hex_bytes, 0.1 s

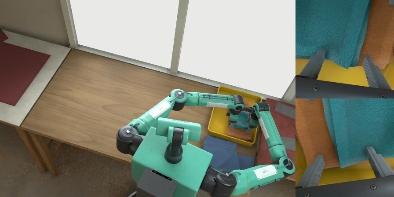R 694 1728 1061, -8 100 2, 23 0 97, 76. L 592 1730 1092, 7 100 -1, -23 0 -97, 68. Base. Camera 1780, 3 81 59, 100 -3 0

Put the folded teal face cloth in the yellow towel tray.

8008008008008008004FC7FF7DD7FA800800800757800800800
